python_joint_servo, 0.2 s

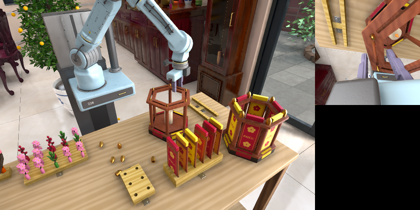R joints -37 35 2 100 -15 51 3, 475 321 189, 1 0 -100, 38 -92 0, 41. Torso joints 524. Camera 1103 -141 615, -72 39 -57, 50 87 -4
arm.servo_j([-0.642, 0.619, 0.027, 1.741, -0.267, 0.896, 0.056])
arm.gripper.move(0.041)
torso.move(0.524)

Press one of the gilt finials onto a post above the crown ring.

arm.servo_j([-0.639, 0.587, 0.028, 1.724, -0.283, 0.955, 0.035])
